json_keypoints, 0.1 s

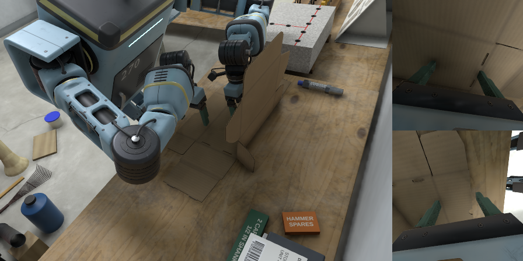R 310 -45 29, 8 6 -100, -100 7 -7, 84. L 443 59 16, 14 -2 -99, 11 99 0, 100. Base. Camera 726 -612 658, -42 58 -70, 87 47 -14
{"right": {"points": [301.0, -52.1, 148.6, 361.7, -48.0, 33.0, 258.6, -41.3, 25.5]}, "left": {"points": [426.3, 60.9, 134.7, 449.9, 118.5, 16.0, 436.3, -0.4, 15.9]}, "base": [0.0, 0.0, 0.000]}

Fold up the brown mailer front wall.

{"right": {"points": [307.7, -47.7, 138.6, 368.4, -43.9, 22.9, 265.3, -36.7, 15.5]}, "left": {"points": [426.5, 62.5, 121.2, 449.7, 119.4, 1.9, 435.6, 0.2, 2.8]}, "base": [-0.1, -0.2, 0.000]}
